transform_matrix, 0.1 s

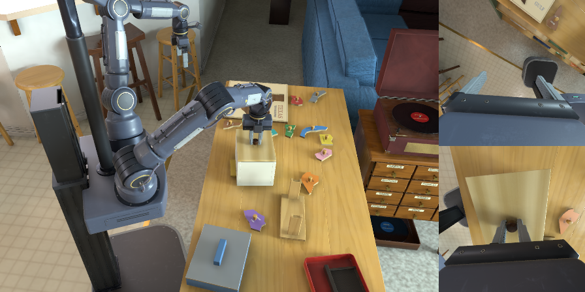R 550 -45 155, -1 0 -100, 95 -30 -1, 23. L 381 461 294, 0 0 -100, 0 -100 0, 110. Base. Camera 49 -1127 1145, 23 72 -65, 95 -31 0
right matrix: 0.303 0.953 -0.007 0.550 0.953 -0.303 0.002 -0.045 0.000 -0.008 -1.000 0.155; gripper: 0.023
left matrix: 1.000 0.000 -0.002 0.381 0.000 -1.000 -0.002 0.461 -0.002 0.002 -1.000 0.294; gripper: 0.110
base: 0.000 0.000 0.000

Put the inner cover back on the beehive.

right matrix: 0.303 0.953 -0.008 0.551 0.953 -0.303 0.002 -0.045 0.000 -0.009 -1.000 0.154; gripper: 0.042
left matrix: 1.000 0.000 -0.001 0.381 0.000 -1.000 -0.001 0.461 -0.001 0.001 -1.000 0.294
